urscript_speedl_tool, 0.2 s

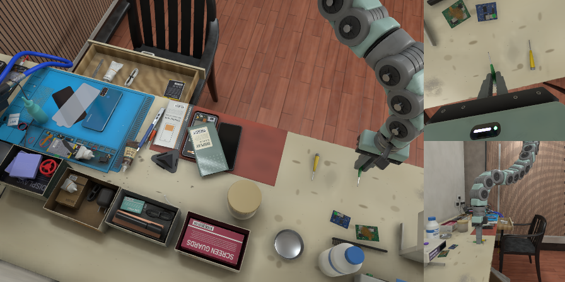R 428 849 351, -1 100 0, -94 0 33, 11. Camera 966, 0 89 45, 100 0 0

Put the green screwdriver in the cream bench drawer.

speedl(in_tool([-0.010, 0.137, -0.078, 0.00, 0.00, 0.00]), a=5)
rq_move(255)
